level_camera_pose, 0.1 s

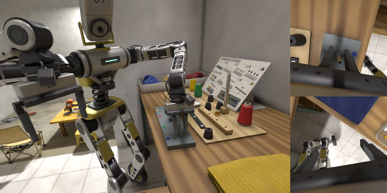R -233 170 305, 0 100 0, -61 0 -79, 110. L 118 346 480, 2 96 -26, -100 0 -8, 30. Base. Camera 1208, -3 35 93, 100 9 0
R442543326500600500439500421110 L529586370502596474400500492030 B500500500

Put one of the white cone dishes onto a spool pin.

hold
